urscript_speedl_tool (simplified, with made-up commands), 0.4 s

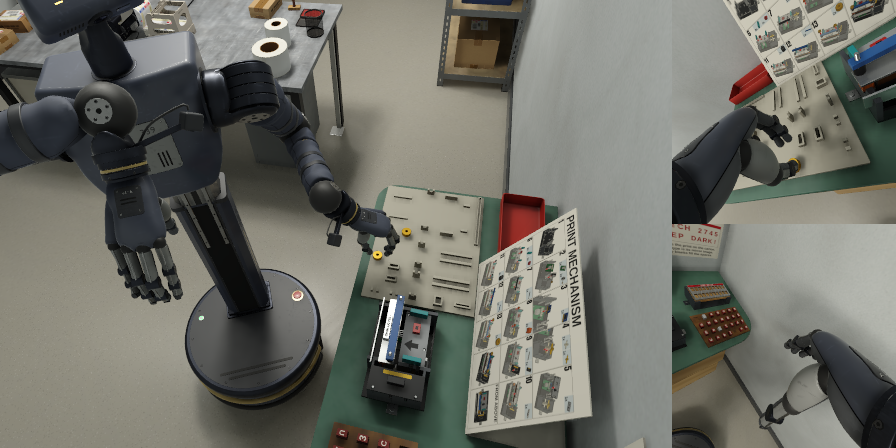R -284 543 374, 0 100 0, 22 0 -98, 96, tips 15 -12 123, 21 106 124, 4 106 125, -13 107 122, -28 104 102. L 34 945 651, 6 100 -1, -100 6 2, 27, tips 15 -26 125, 23 -68 125, 7 -68 125, -10 -40 66, -22 -39 59. Base. Camera 1020, -6 79 62, 100 8 0

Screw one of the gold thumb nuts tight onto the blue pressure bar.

right: speedl(in_tool([0.000, 0.000, 0.000, 0.00, 0.00, 0.00]), a=5)
right: rq_move(0)
right: set_thumb([0.000, 0.000, 0.000])
right: set_index([0.000, 0.000, 0.000])
right: set_middle([0.000, 0.000, 0.000])
right: set_ring([0.000, 0.000, 0.000])
right: set_little([0.000, 0.000, 0.000])
left: speedl(in_tool([-0.049, 0.012, 0.074, -0.02, 0.00, -0.03]), a=5)
left: rq_move(183)
left: set_thumb([0.000, 0.000, 0.000])
left: set_index([0.000, 0.000, 0.000])
left: set_middle([0.000, 0.000, 0.000])
left: set_ring([0.000, 0.000, 0.000])
left: set_little([0.000, 0.000, 0.000])
set_base([0.000, 0.000, 0.000])
